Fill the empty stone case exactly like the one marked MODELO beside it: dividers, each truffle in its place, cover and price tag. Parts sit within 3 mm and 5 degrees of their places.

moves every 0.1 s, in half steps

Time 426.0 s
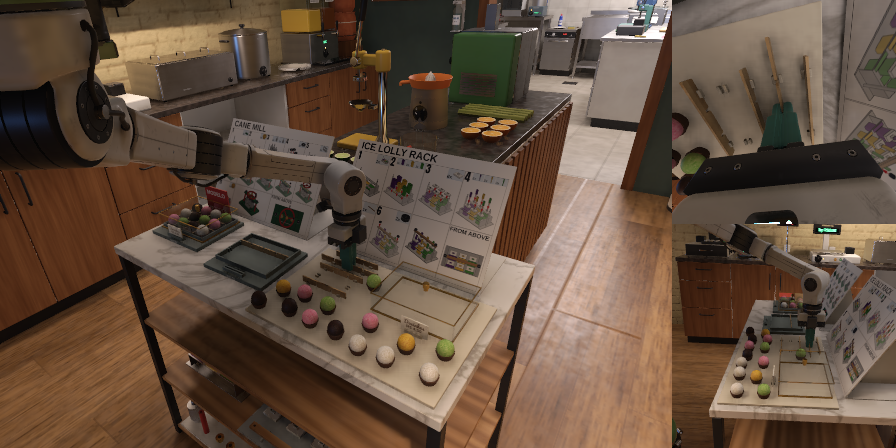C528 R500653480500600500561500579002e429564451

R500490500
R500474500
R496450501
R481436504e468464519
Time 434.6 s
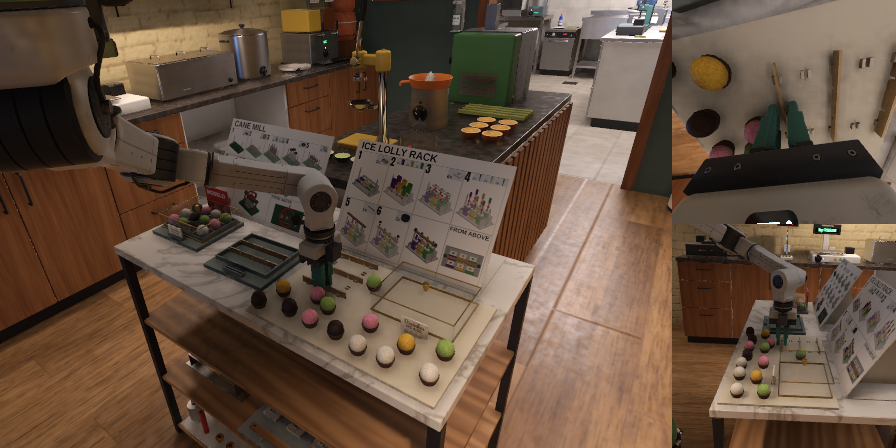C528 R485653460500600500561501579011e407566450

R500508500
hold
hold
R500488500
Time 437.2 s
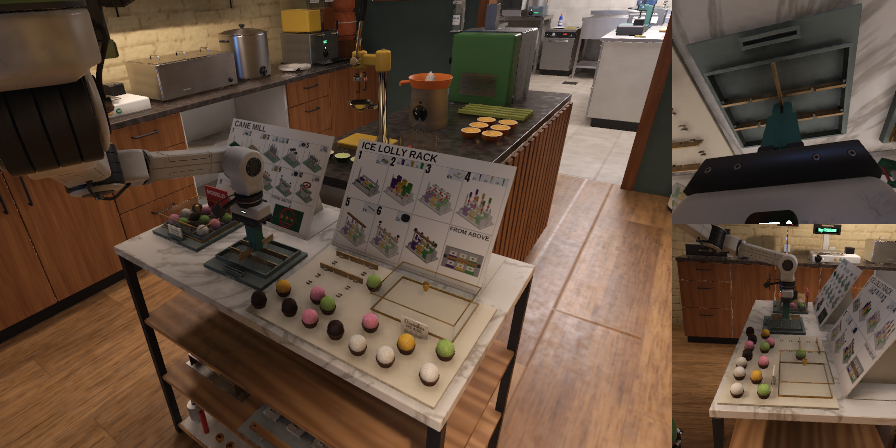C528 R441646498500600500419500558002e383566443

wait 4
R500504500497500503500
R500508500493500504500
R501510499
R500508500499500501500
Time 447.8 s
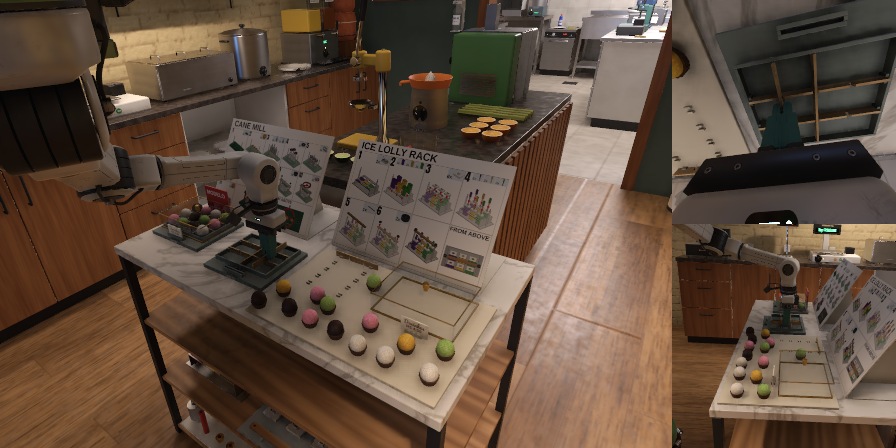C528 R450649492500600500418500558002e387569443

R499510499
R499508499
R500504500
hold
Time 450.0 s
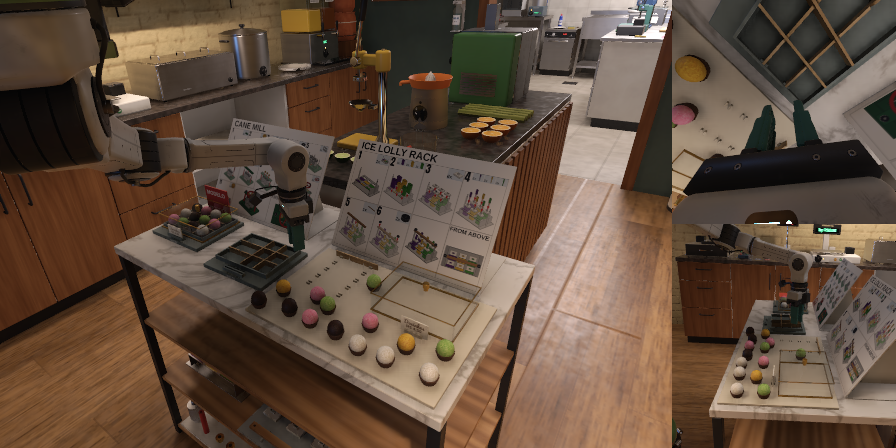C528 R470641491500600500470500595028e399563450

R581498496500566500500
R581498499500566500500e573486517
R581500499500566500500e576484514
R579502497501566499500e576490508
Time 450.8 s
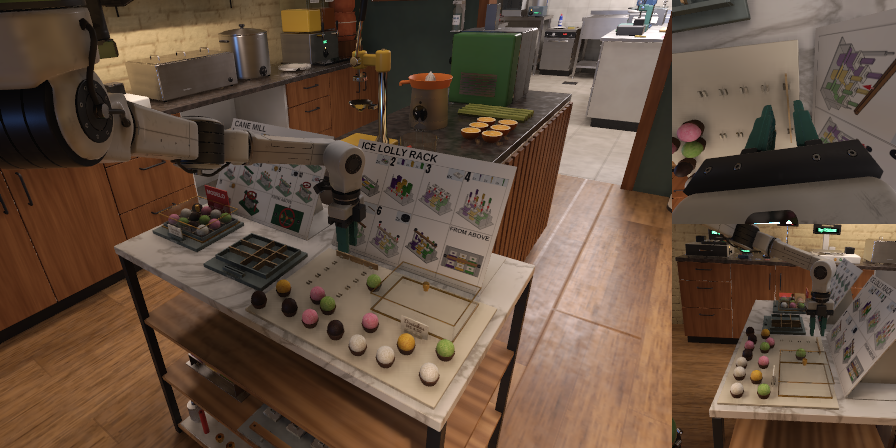C528 R501644489500600500556500583028e430560453

R521518499500522500500
R507510499
hold
R500500500
R500500500
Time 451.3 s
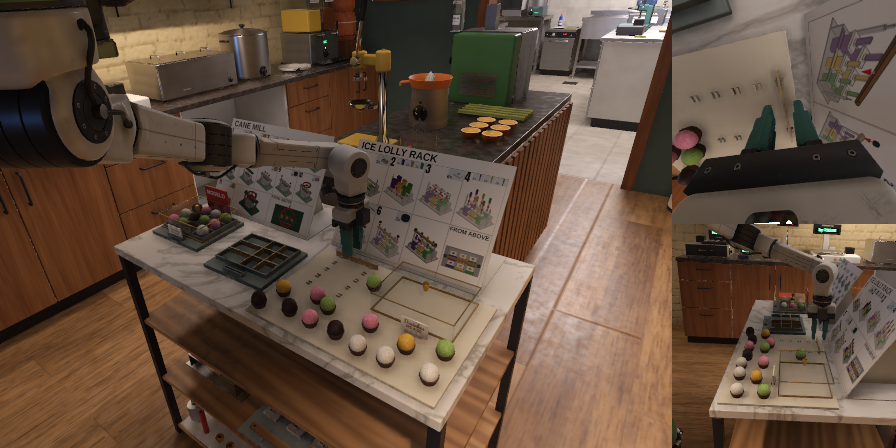C528 R503646489500600500561500579028e434561452

hold
hold
hold
R507516493500500500487
R516532488
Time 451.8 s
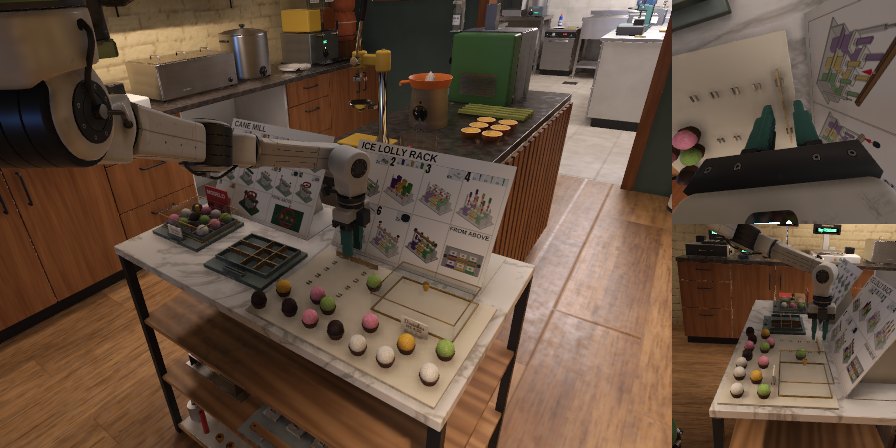C528 R504647489500600500561500579028e435562451

R515534489
R506524497
hold
R501504499
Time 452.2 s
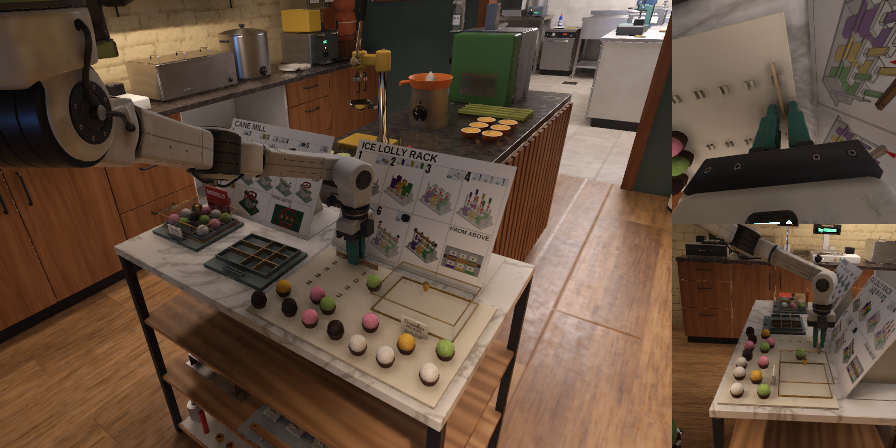C528 R505653487500600500561500579015e438564449

hold
R500500500500500500485
hold
hold
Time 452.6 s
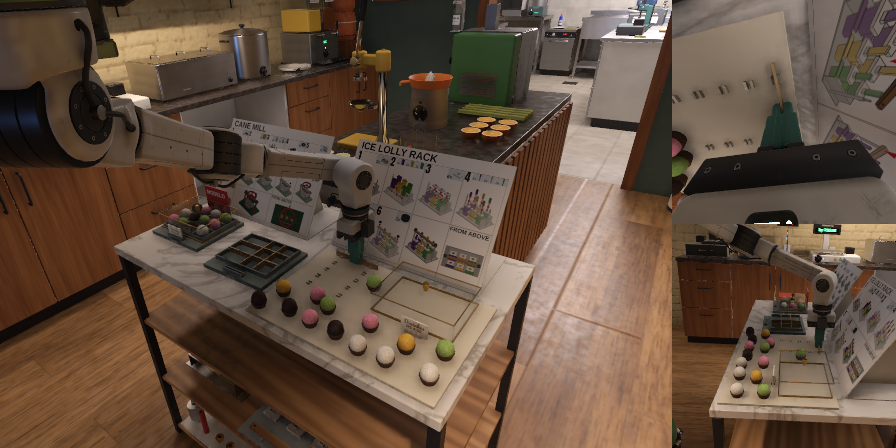C528 R506653487500600500561500579003e438564449

hold
hold
hold
R500488500
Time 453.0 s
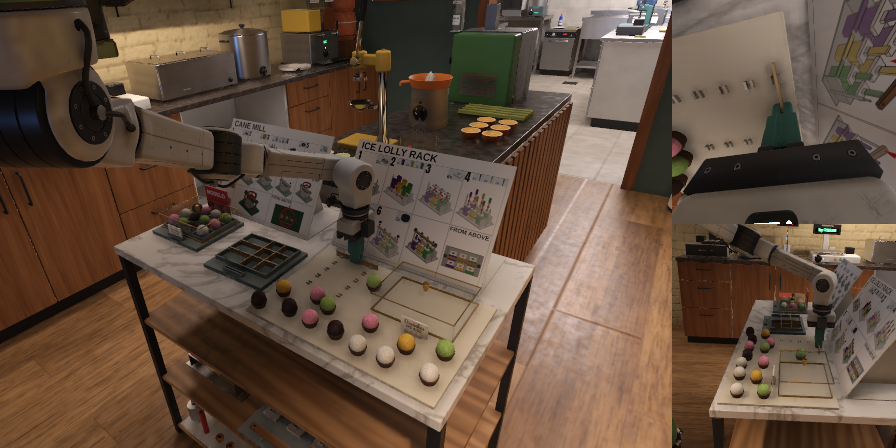C528 R506653487500600500561500579002e438564449

R497474500500496500500
R486454502500484500500
R467444506500468500500e448472521
R434450515500452500500e423476520
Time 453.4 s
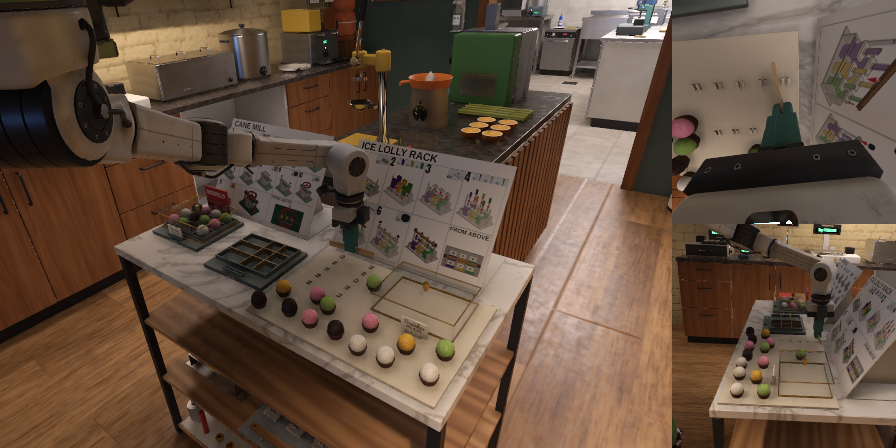C528 R501643488500600501548499588002e432561452

R404466521500440500500e403488514
R387482523497434500500e395500502
R386492521497432500500e401504494
R386498521499434501500
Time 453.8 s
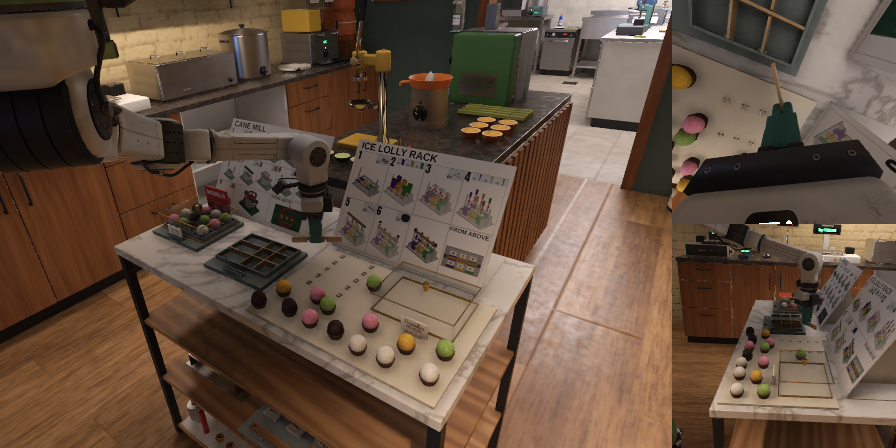C528 R481640493500600500507500600002e411560454

R386500524500434500500
R386500524500434500500
R386500524500434500500
R386502524500434500500e429502473
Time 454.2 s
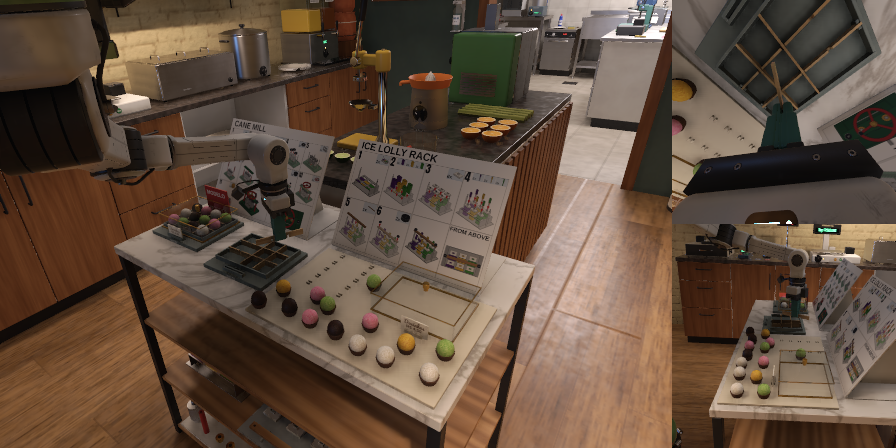C528 R454640499501600500454500589002e393562449

R387506523499434501500e437502474
R399514521499440501500e450506476
R416524515500448500500
R444526511500464500500
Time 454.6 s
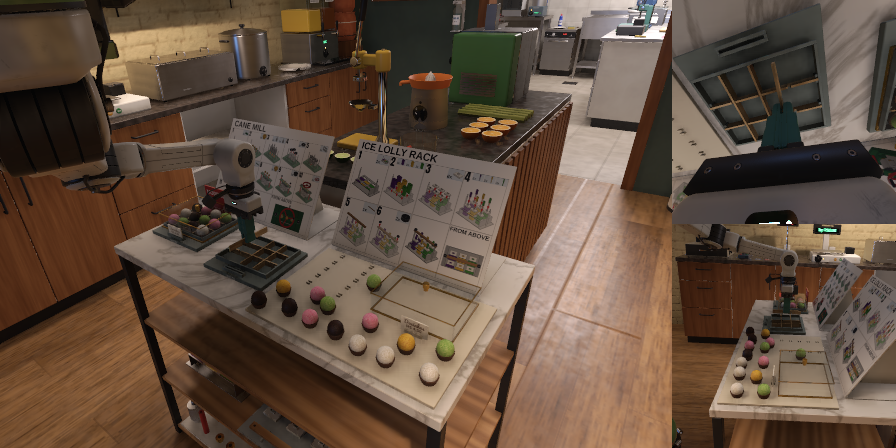C528 R434644503500600500422500563002e381563444

R473524506501480501500
R491516503501492501500
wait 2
R500500500500500500500
hold
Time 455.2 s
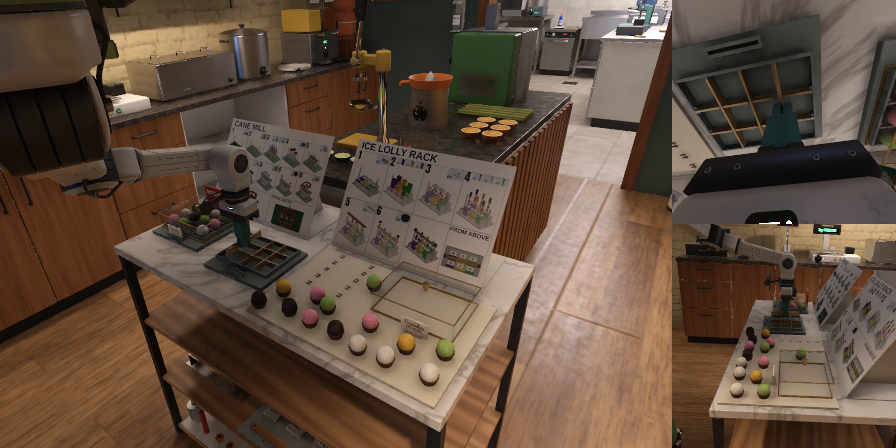C528 R432646504500600500418500558002e381565442

hold
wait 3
R500502500494500503500
R501506501491500505500
R501508501
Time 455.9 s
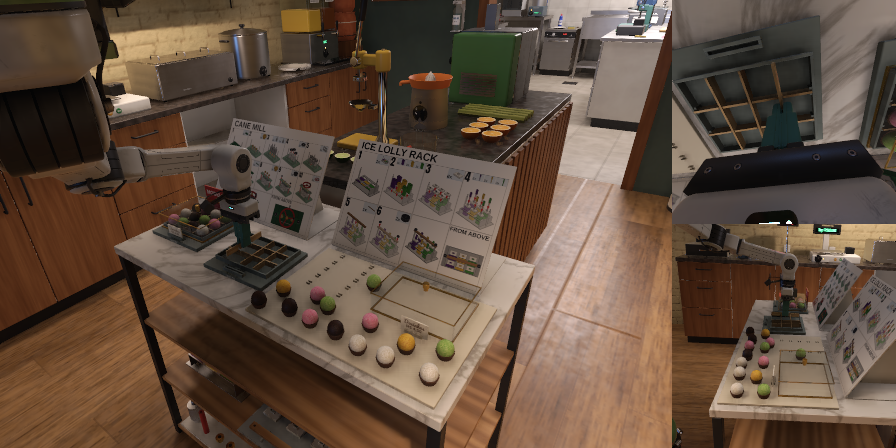C528 R432647504498600497419500558002e383565444

R501508501
R501504501
R504502504
R503502503503500497500
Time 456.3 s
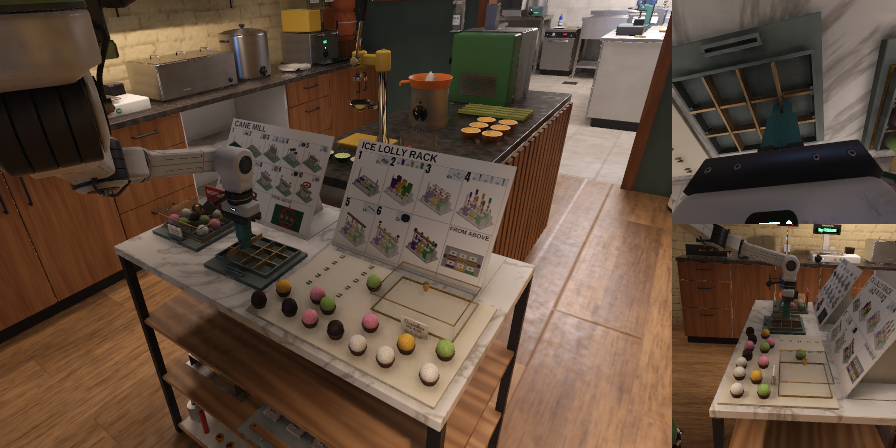C528 R432648504498600496418500558002e385565444

R501506501507500496500
R501508499507500496500
R500510497
R500510497
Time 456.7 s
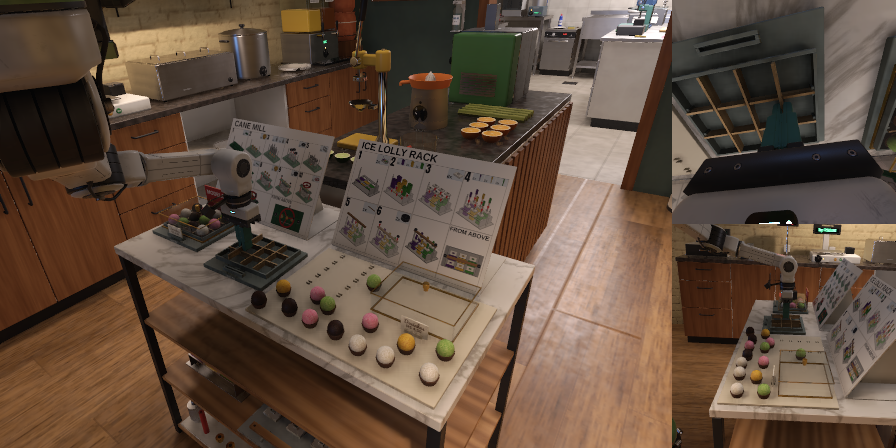C528 R432650504500600500418500558002e383567442

R499508499
hold
R500502500
hold
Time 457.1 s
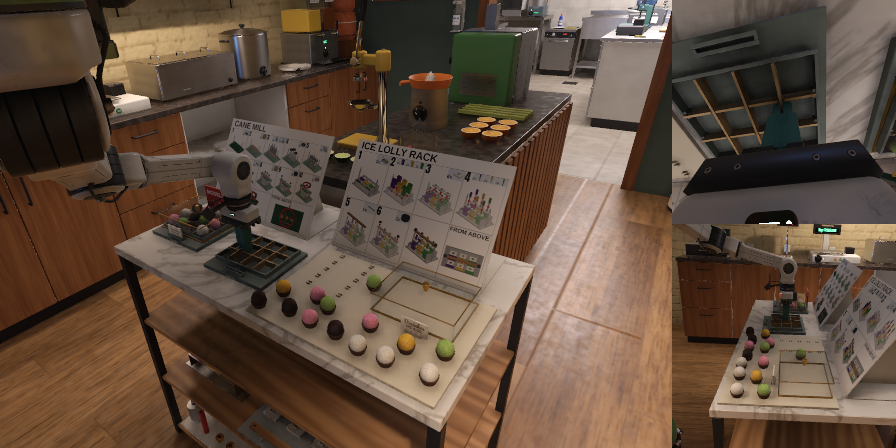C528 R432651504500600500418500558002e383568442

hold
R500500500
R500504500500500500510
hold
hold
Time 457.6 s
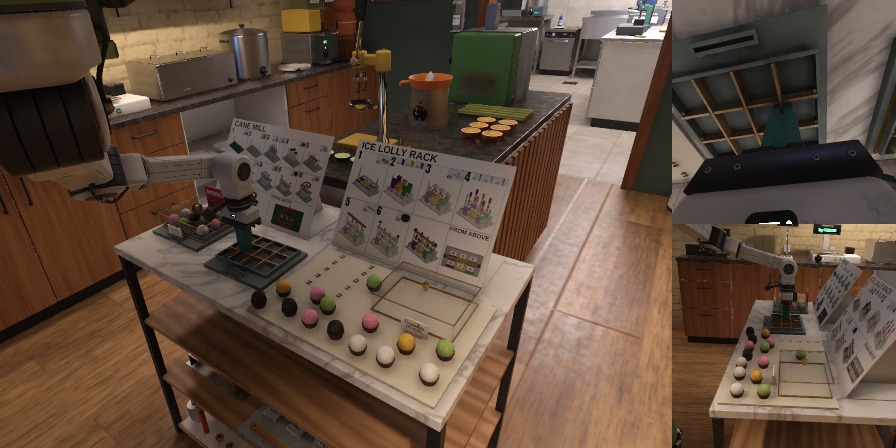C528 R432652504500600500418500558002e384568442

hold
hold
hold
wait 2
R499486499
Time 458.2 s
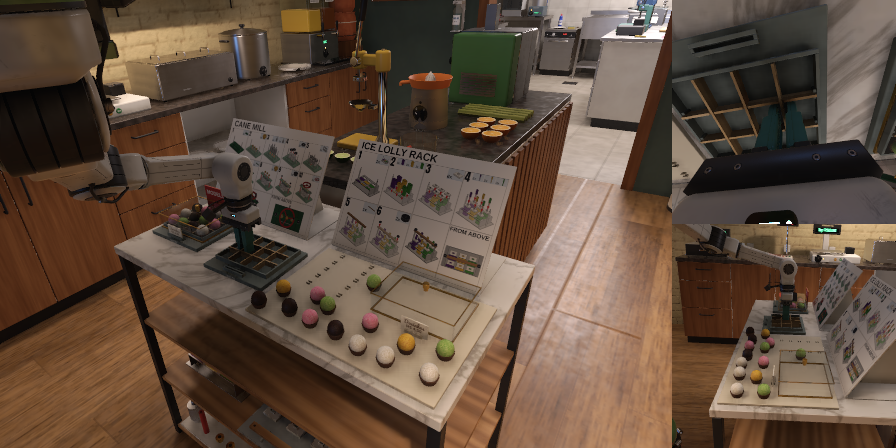C528 R432652504500600500418500558012e384568442

R501470499500502500533
R513452493500510500500e487474507
R532444484500518500500e490470510
R561452465500530500500e501476513
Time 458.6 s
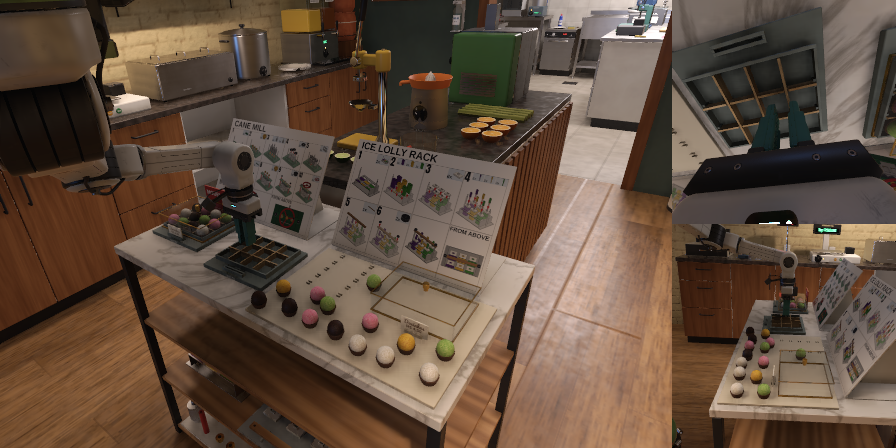C528 R435643503500600500423500563022e381563443

R590468449499538499500
R605482443500540500500
R608492443500540500500
R608498440500542500500e556502522
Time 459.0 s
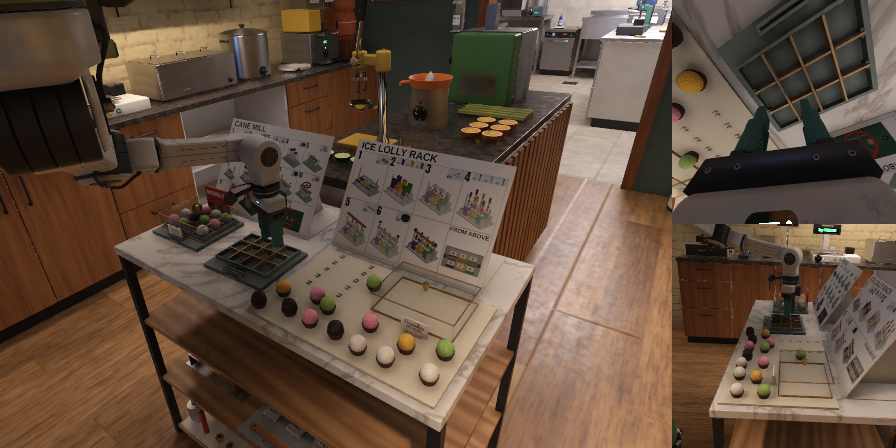C528 R456638491500600500444500583045e388563447

R608500440499542501500e563498523
R607500441500542500500e569500521
R608500440499540499500e574502518
R608500440499540499500e580500516
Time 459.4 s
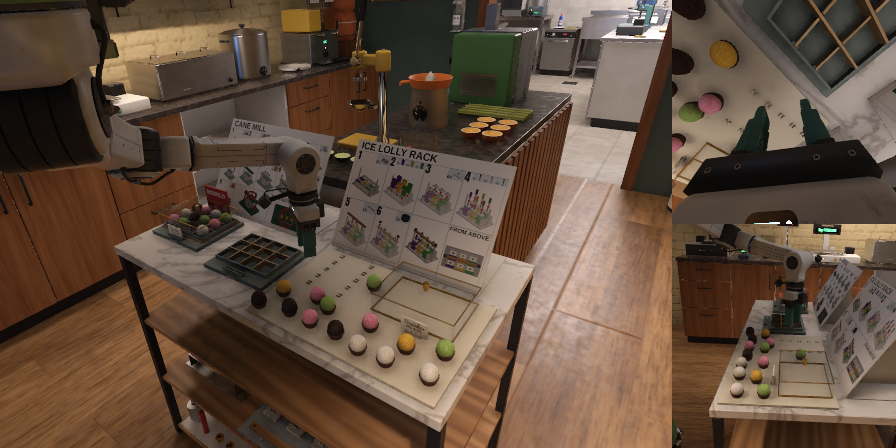C528 R478639478500600500471500596045e402562451

R607500441500540500500
R607500441500542500500
R605502443500540500500
R595504450500536500500
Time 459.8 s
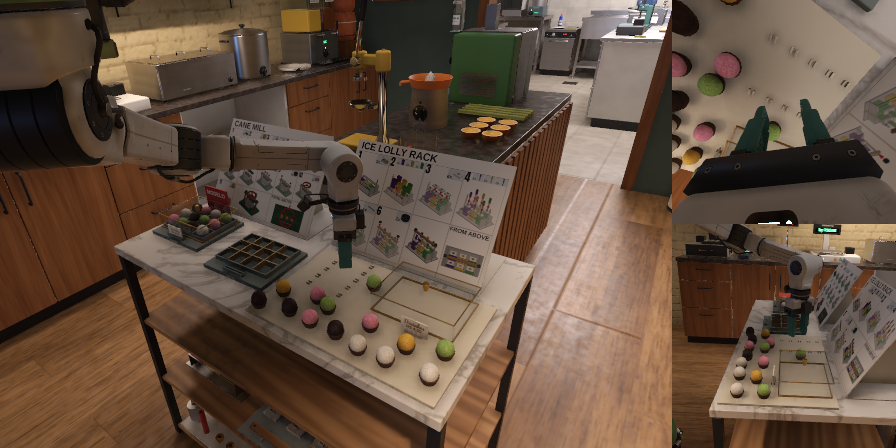C528 R501639466499600500501500600045e421563452

R579508456501530499500e572498495
R553514469500520497500e550500495
R530514483500512500500
R513510493500506500500
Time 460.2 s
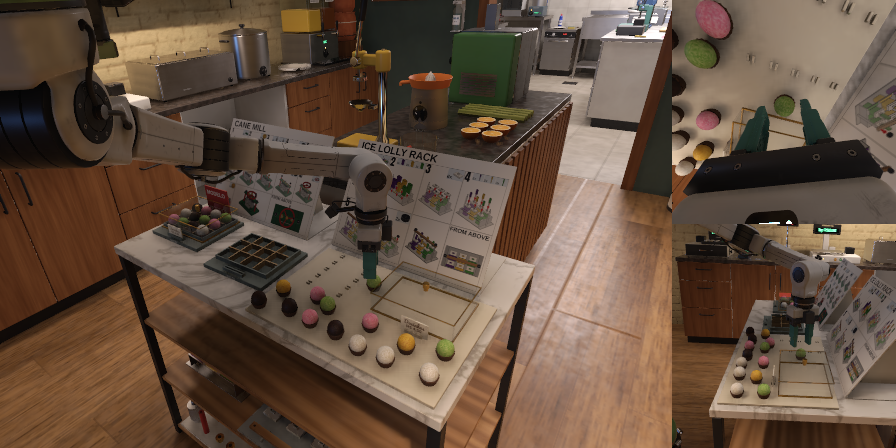C528 R513642459499600500517500598045e433563451

hold
hold
hold
hold
R499518501
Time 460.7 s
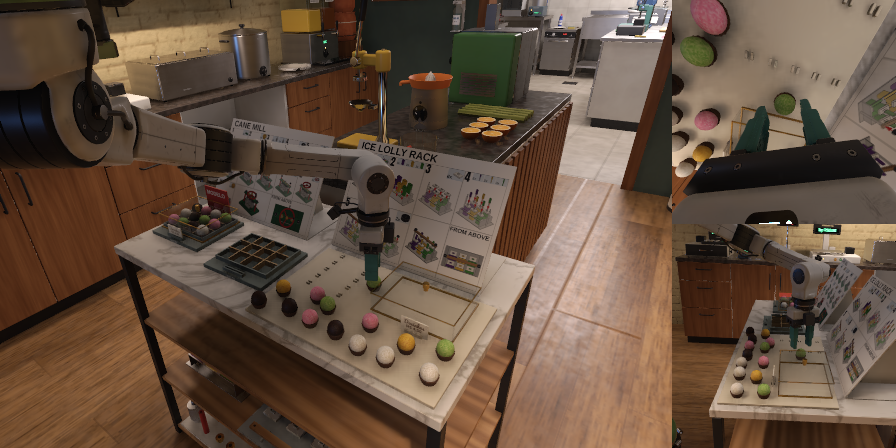C528 R514642459500600500518500598045e434563451

R499534501
R499536501
R500526500500500500497
R499514501
